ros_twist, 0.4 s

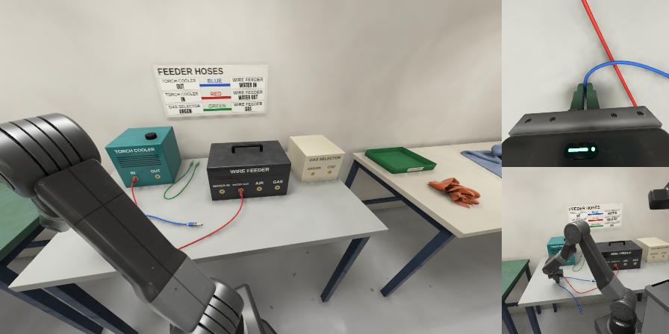R 528 289 16, 27 -7 -96, -24 -97 0, 5. Base. Camera -87 -33 600, 77 -32 -55, -39 -92 0

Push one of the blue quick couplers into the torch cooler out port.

twist: {linear: {x: 0.000, y: 0.000, z: 0.000}, angular: {x: 0.00, y: 0.00, z: 0.00}}
gripper: {position: 0.000}
cmd_vel: {linear: {x: 0.000, y: 0.000}, angular: {z: 0.000}}
